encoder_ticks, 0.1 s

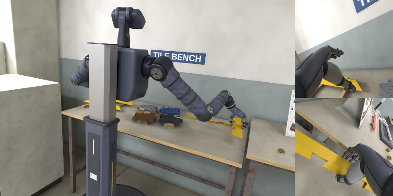R joints 24 41 -3 77 5 -87 74, 540 -588 67, 9 1 -100, 14 -99 1, 50, tips 15 13 124, 21 78 125, 4 79 125, -12 79 121, -27 82 109. L joints 28 59 -68 133 -39 -88 112, 500 259 182, 76 6 -64, -55 -45 -70, 96, tips 15 12 123, 21 -106 124, 4 -106 125, -13 -107 122, -28 -104 102. Torso joints 688. Base. Camera -860 -682 530, 85 48 -24, 50 -86 6
2321,2518,2012,2928,2103,1054,2893,50,15,13,124,21,78,125,4,79,125,-12,79,121,-27,82,109,2367,2714,1277,3556,1607,1049,3323,96,15,12,123,21,-106,124,4,-106,125,-13,-107,122,-28,-104,102,688,0,0,2048

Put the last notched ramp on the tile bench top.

2312,2507,2003,2896,2092,1095,2910,36,15,35,120,21,66,123,4,71,123,-12,75,121,-27,82,109,2367,2715,1277,3557,1607,1049,3323,96,15,12,123,21,-106,124,4,-106,125,-13,-107,122,-28,-104,102,688,0,0,2048
